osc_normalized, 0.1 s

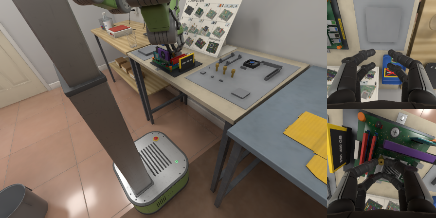R 390 107 872, 0 0 -100, -27 96 0, 10, tips 18 -13 145, 18 13 145, -18 6 144, -18 -4 144. L 460 398 952, 0 0 -100, 4 100 0, 28, tips 18 22 146, 18 -22 147, -18 -23 147, -18 22 146. Base. Camera -132 -549 1193, 37 65 -66, 80 -59 -13

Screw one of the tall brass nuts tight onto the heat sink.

[0.000, -0.012, 0.000, 0.009, -0.002, -0.173, 1.00, 0.000, 0.000, 0.000, 0.000, 0.000, 0.000, 0.000, 0.000, 0.000, 0.000, 0.000, 0.000, 0.000, 0.000, 0.000, 0.000, 0.000, 0.000, 0.56, 0.000, 0.000, 0.000, 0.000, 0.000, 0.000, 0.000, 0.000, 0.000, 0.000, 0.000, 0.000, 0.000, 0.000, 0.000]
